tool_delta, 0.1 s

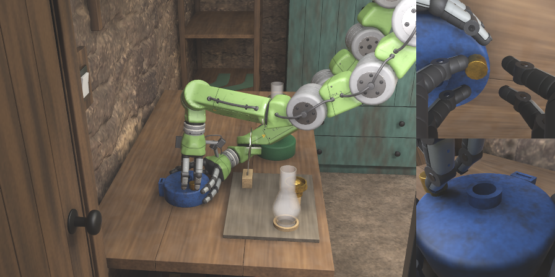R -79 796 1350, -76 21 -62, -63 0 78, 126, tips 19 -75 145, 18 74 146, -18 73 147, -18 -74 146. L -72 745 1285, -11 99 -12, 7 -11 -99, 33, tips 19 24 147, 18 -26 147, -18 -24 147, -18 24 147. Base. Camera 825, -1 43 90, 100 3 0

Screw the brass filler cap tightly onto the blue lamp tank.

R499499499500500500493t500522505i500459507m501462506r500543506 L497502501499498443498t500500500i500502500m500500500r500500500 B500500500
